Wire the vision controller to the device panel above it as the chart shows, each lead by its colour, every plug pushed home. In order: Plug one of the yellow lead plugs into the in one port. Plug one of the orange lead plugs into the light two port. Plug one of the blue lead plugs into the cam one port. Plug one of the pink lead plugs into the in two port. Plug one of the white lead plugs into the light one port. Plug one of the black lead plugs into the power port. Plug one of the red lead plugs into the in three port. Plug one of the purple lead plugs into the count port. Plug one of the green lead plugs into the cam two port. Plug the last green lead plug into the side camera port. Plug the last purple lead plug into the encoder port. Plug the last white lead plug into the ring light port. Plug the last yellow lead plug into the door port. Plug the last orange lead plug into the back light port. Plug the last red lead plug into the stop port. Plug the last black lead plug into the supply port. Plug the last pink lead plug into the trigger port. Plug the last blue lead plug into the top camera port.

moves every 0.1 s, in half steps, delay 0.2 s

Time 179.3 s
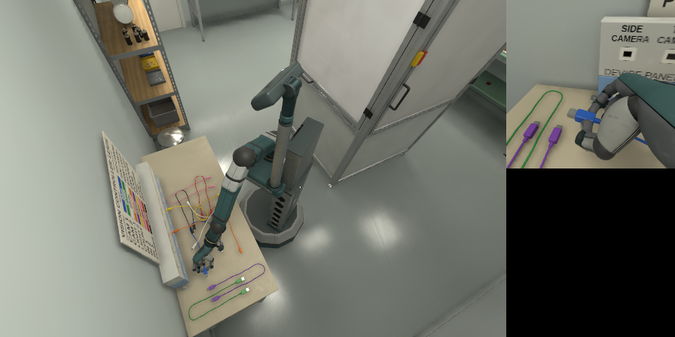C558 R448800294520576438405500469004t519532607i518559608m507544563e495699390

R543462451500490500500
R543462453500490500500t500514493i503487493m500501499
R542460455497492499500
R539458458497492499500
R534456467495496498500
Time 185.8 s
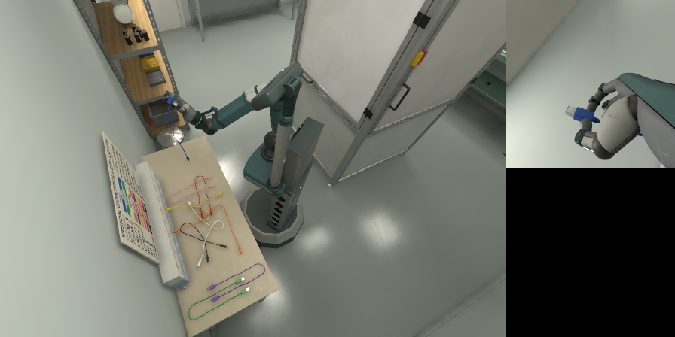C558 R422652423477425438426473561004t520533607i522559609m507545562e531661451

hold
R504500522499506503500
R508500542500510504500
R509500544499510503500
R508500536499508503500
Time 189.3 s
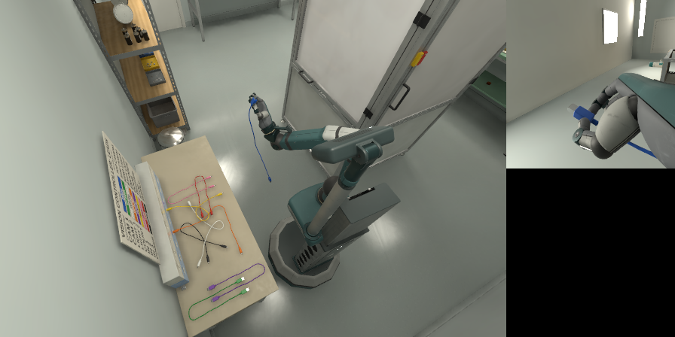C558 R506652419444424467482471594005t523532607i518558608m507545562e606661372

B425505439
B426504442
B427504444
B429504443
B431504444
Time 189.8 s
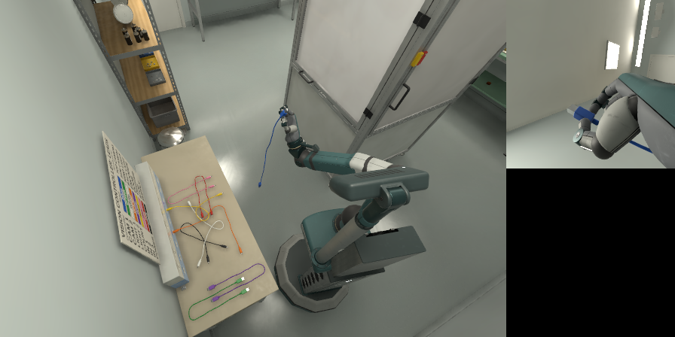C558 R532652402438424480504472596005t522532607i518558608m507545562e619661334

B433504446
Rt500513493i503488492 B435504449
B438504452
B442503455
Ri498486491 B445503458
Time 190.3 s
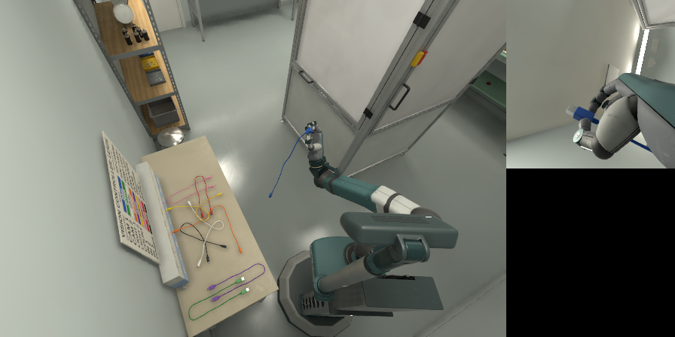C558 R552652383435424493524472593005t521532607i524558608m507545562e623661298

B449503460
B453502464
R499500503i503488493 B458502469
R498500501 B462502472
B467501476
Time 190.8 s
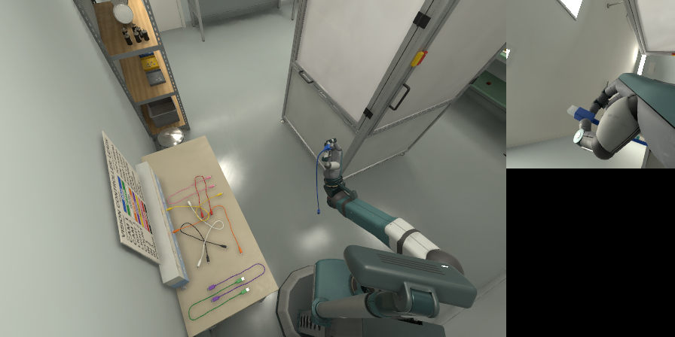C558 R563652365435424503537471588005t521532607i519558608m507545562e621661271

Ri499487491 B472501481
B477501484
B482501488
R500500500 B487501492
Ri495486491 B493501496
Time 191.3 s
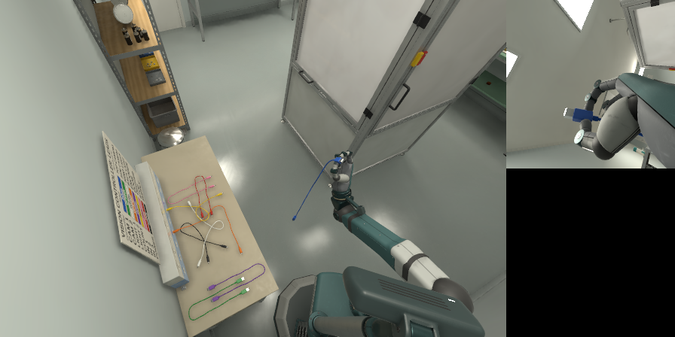C558 R568652355436424508544471585004t519532607i526558608m507545562e618661257

hold
B500501503
Ri501487492 B500501508
B500501516
B500501524
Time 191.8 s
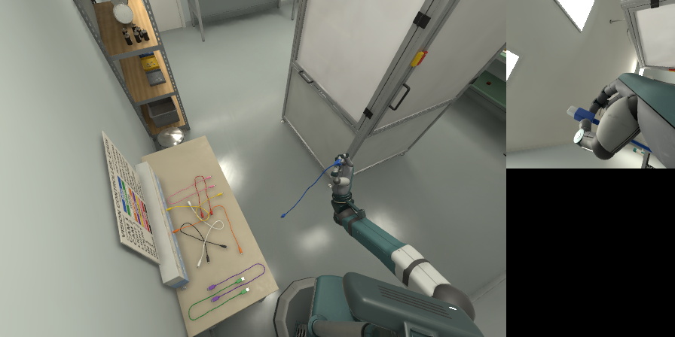C558 R567652353435424507543472585005t521532607i518558608m507545562e617661255

B500501531
R498498501 B500501537
B500501544
B500501550
B500501556
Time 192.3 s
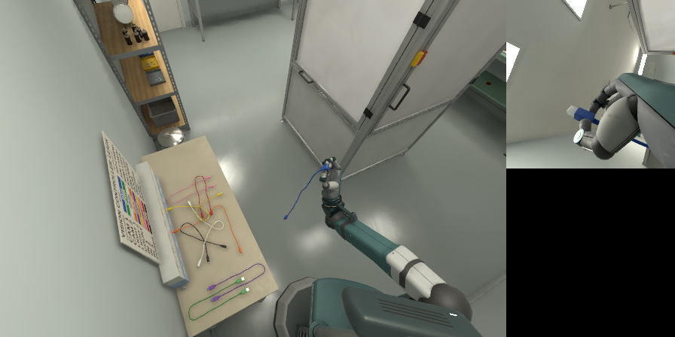C558 R553652347435424499532471590005t521532607i519558608m507545562e616661256

R499500498 B500501561
B499501566
B499501569
B499501574
B499501578
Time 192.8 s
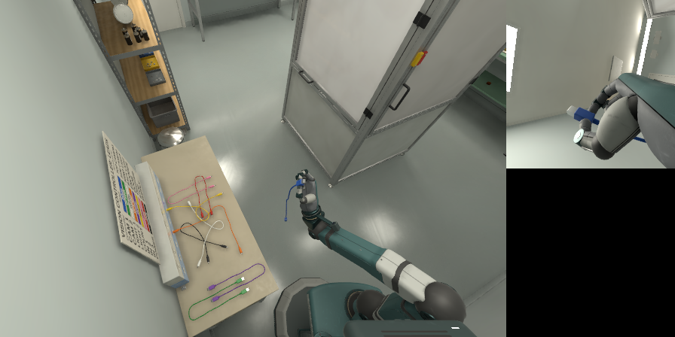C558 R530652330437424484511471595005t521532607i519558608m507545562e612661256

Rt500514493i502488493 B499501580
B499501582
B499501584
B499501585
B499501585
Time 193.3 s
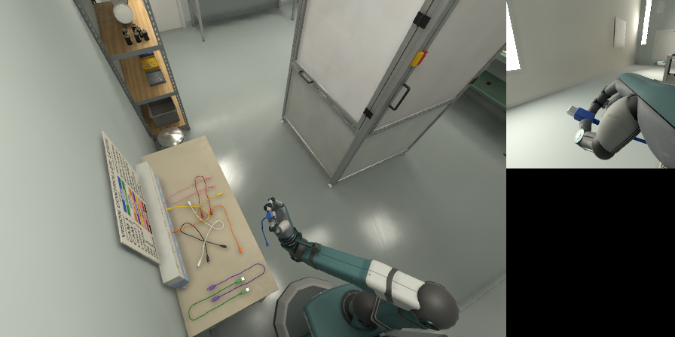C558 R507652302444424466482471594005t520532607i518558608m507545562e608661256

B499501585
B499501585
B499501584
B499501582
B498501580
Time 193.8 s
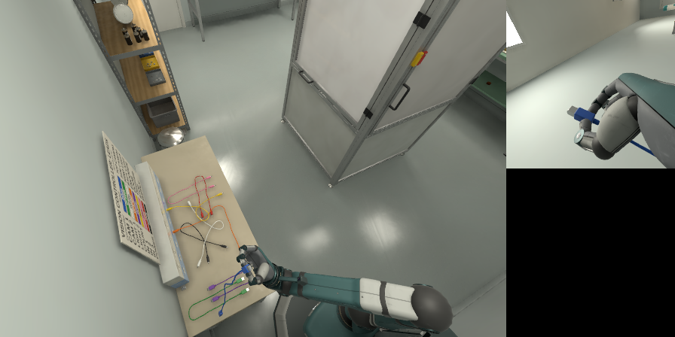C558 R494652266458424450453471584005t520532607i518558608m507545562e604661254

B498501576
Rt499514492 B499502573
B500502569
B499502565
B499502559
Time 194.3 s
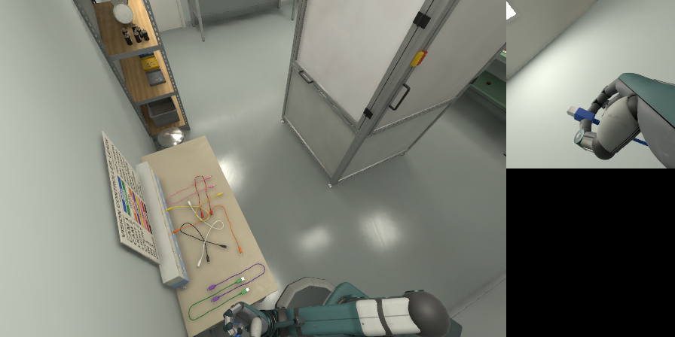C558 R492652232473424441432471567005t520532607i518558608m507545562e601661251

B499502555
B499502550
B499502544
B500502538
R501500502 B500502530
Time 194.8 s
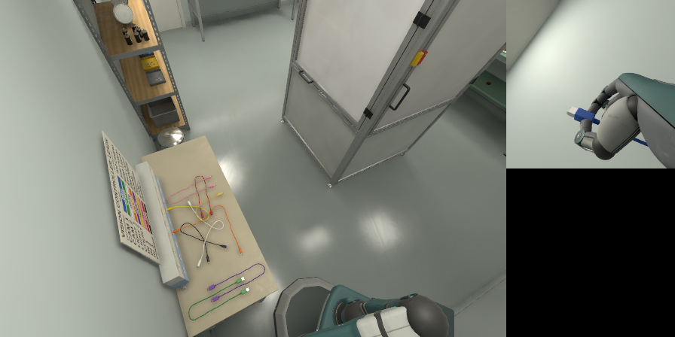C558 R496652209486424436420471552005t520532607i518558608m507545562e600661249

B499502523
B499502516
B500502511
R498500501
hold
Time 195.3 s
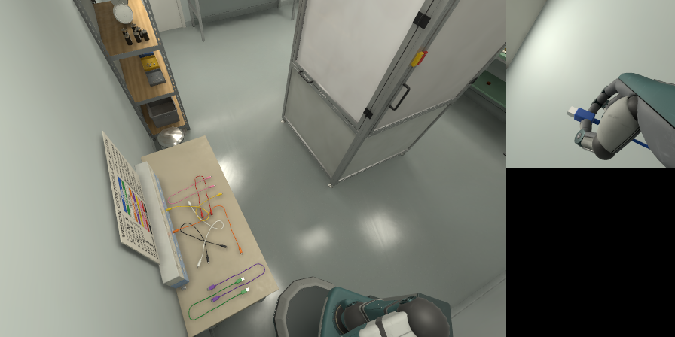C558 R500652199491424436416471546005t520532607i518558608m507545562e599661248

hold
hold
hold
B500500500
hold
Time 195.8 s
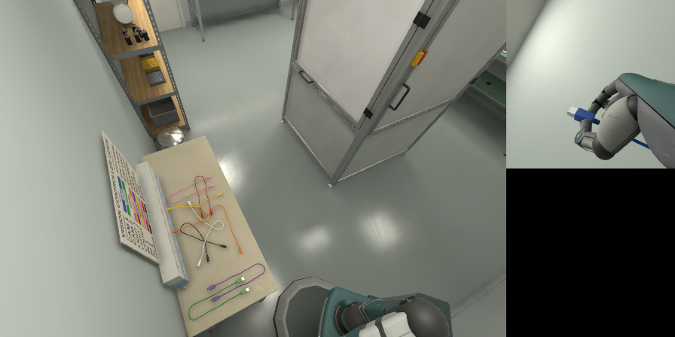C558 R499652200491424436416471546005t520532607i518558608m507545562e599661248

Rt498514492
hold
hold
hold
Ri503486492
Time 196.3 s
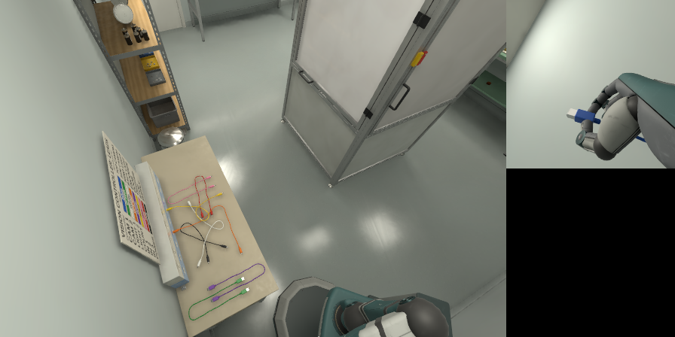C558 R499652200491424436416471546005t517533607i518559609m507545562e599661248

hold
hold
hold
hold
hold
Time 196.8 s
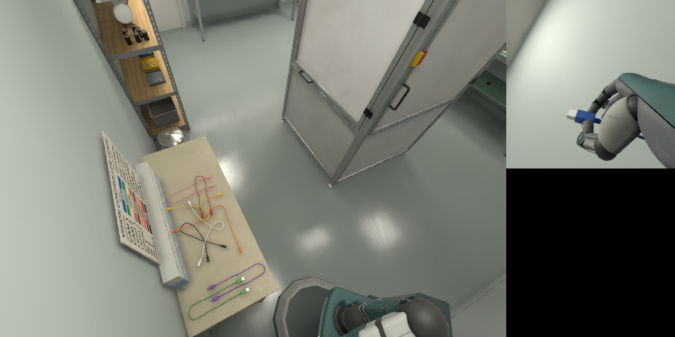C558 R499652199491424436416471546005t517533607i518559609m507545562e599661248

hold
hold
hold
hold
hold
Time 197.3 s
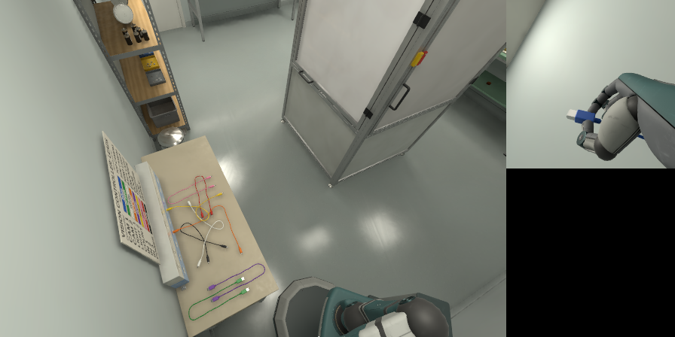C558 R499652199491424436416471546005t517533607i518559609m507545562e599661248

hold
hold
hold
hold
hold
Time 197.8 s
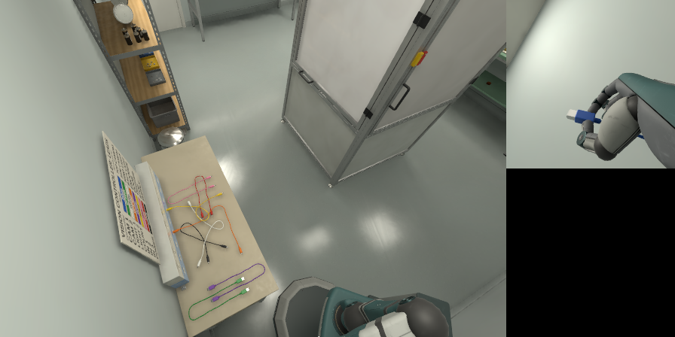C558 R499652199491424436416471546005t517533607i518559609m507545562e599661248

hold
hold
hold
hold
hold
